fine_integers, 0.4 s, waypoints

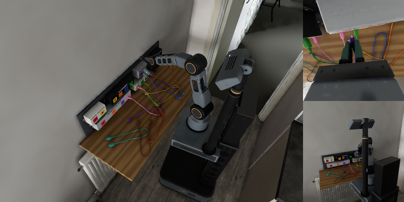R 528 -163 1078, 42 -6 -91, -15 -99 0, 11. Base. Camera 35 859 2099, 26 -59 -76, -92 -40 0
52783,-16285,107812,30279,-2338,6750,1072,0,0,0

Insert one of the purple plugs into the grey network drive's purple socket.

53776,-16223,107731,30281,-2341,6764,0,-6,0,-1
